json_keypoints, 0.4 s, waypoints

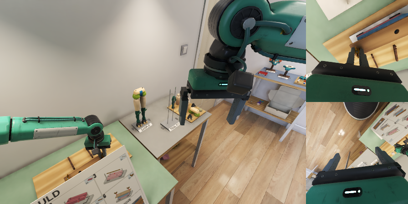R 401 -140 1247, 0 0 -100, 0 100 0, 110. L 596 247 837, 0 0 -100, -8 100 0, 14. Base. Camera 144 -2 1477, 82 -2 -57, -3 -100 0
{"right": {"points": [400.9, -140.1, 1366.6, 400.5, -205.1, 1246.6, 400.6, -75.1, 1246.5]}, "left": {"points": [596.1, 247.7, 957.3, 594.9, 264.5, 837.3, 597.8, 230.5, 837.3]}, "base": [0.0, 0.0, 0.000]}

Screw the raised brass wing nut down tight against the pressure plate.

{"right": {"points": [400.6, -139.9, 1366.7, 400.4, -205.0, 1246.7, 400.5, -75.0, 1246.6]}, "left": {"points": [596.2, 247.1, 956.5, 603.8, 258.5, 836.4, 588.5, 235.0, 836.5]}}
